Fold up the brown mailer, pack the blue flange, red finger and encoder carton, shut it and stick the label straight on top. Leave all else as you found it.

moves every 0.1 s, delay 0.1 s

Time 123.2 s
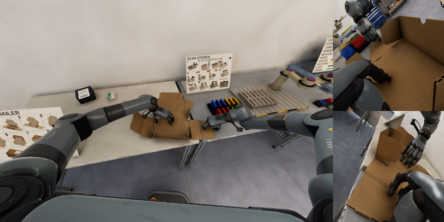C550 R572671349489599502402489517031t516513609i527577609m506544575r487540567e605566286 L493668363502600501400502504092t517508623i528404627m506395624r482393621e417590302 E504550

Rt502504498 Lt500501500i501494498
Rt502504498 Lt500501500
R495500502 Lt501501499m500497500
R494499502t501504498
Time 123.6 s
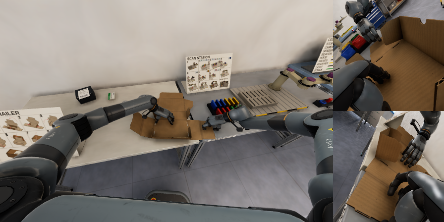C550 R572671349489599502402489517030t517515609i527577609m506544575r487540567e605566286 L494668363503600501400503504096t516510623i529397625m506397625r482393621e417590302 E504550

R493497502t501504498 Lt501501500i500497499
R492495501
R491493502 Lt501501500
R491492502t500504498
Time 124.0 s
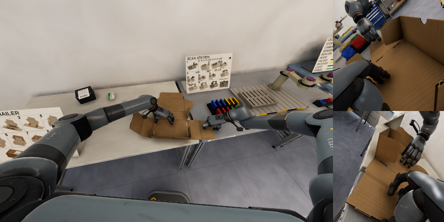C550 R572669349489599502402489517029t518515608i527577609m506544575r487540567e606565286 L493668363503600501400503504096t516512622i529396624m506397624r482393621e417590302 E504550

R490491502
R490491503t499504497
R489490503
R488489503
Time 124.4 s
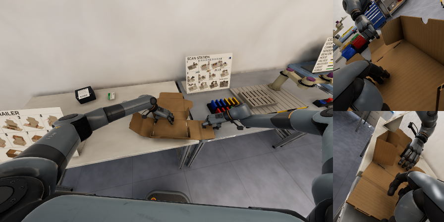C550 R570666349489599502402489517029t518515608i527577609m506544575r487540567e607562285 L493668363503600501400503504096t516513621i529395624m506397624r482393621e417590302 E504550

R487487503
R486487503
R485488503t498503498
R483490503
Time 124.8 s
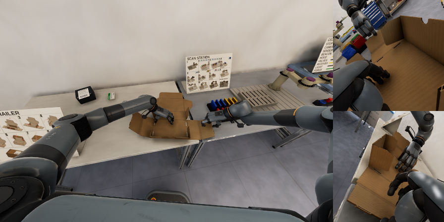C550 R568660350489599502402489517028t518517607i527577609m506544575r487540567e608558285 L493668363504600501400504504096t516514621i529395624m506398624r482393621e417590302 E504550

R483492503t498502499
R483493503t498501499
R486496503
R490499503t497500500
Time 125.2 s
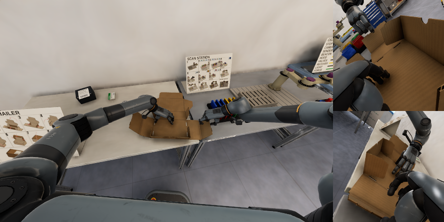C550 R563654350489599502402489517026t518518607i527577609m506544575r487540567e608554285 L493668363504600501400503504096t516514621i529395624m506398624r482393621e417590302 E504550

Rt497499500
Rt497498500
hold
Rt498499500
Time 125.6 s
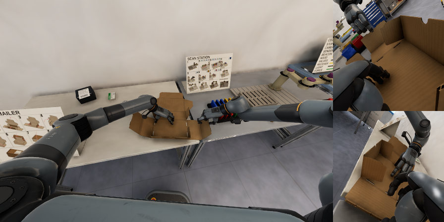C550 R561653350489599502402489517027t517517607i527577609m506544575r487540567e608553285 L493668363503600501400503504096t516513621i529395624m506397624r482393621e417590302 E504550

Rt499499500
R501505502
R507509501500499501500
R516515500500499503500
